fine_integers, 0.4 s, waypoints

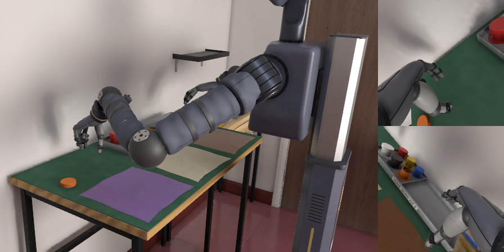R 496 -283 122, 27 13 -96, 87 41 29, 96, tips 15 -12 123, 21 106 124, 4 106 125, -13 107 122, -28 104 102. L 607 278 72, 0 0 -100, -100 2 0, 58, tips 15 -10 124, 24 -83 125, 7 -83 126, -10 -40 66, -22 -39 59. Base. Camera -226 1129 541, 45 -84 -31, -87 -49 5
49625,-28297,12221,15874,24973,3752,9600,1495,-1206,12306,2110,10566,12424,396,10633,12532,-1254,10670,12162,-2815,10436,10222,60708,27800,7249,21928,-22459,10,5848,1472,-969,12396,2409,-8309,12526,658,-8325,12556,-978,-4022,6568,-2152,-3933,5916,0,0,0

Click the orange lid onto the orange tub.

49632,-28317,12216,15874,24970,3747,9600,1492,-1200,12307,2112,10562,12425,393,10631,12533,-1256,10666,12164,-2816,10434,10224,58195,38424,5978,22950,-21439,52,5876,1457,-981,12397,2407,-8328,12527,657,-8334,12554,-983,-4036,6525,-2134,-3939,5911,2,2,-3
